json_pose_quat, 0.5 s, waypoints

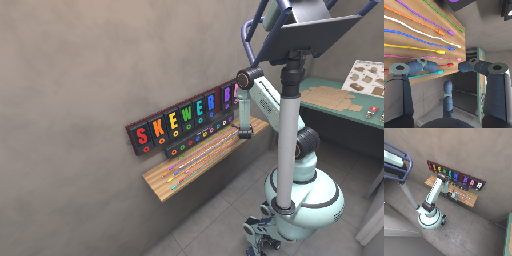R 403 -215 866, 49 -71 -50, -46 -70 55, 42, tips 0 -29 133, 25 14 133, -25 14 133. Base. Camera -244 711 1661, 68 -47 -56, -62 -78 -10
{"arm": {"position": [0.403, -0.215, 0.866], "rotation": [0.367, 0.858, -0.122, 0.339], "gripper": 0.042, "thumb": [0.000, -0.029, 0.133], "index": [0.025, 0.014, 0.133], "middle": [-0.025, 0.014, 0.133]}, "base": [0.000, 0.000, 0.000]}

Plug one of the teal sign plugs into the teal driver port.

{"arm": {"position": [0.394, -0.216, 0.855], "rotation": [0.357, 0.807, -0.300, 0.362], "thumb": [0.000, -0.029, 0.132]}}
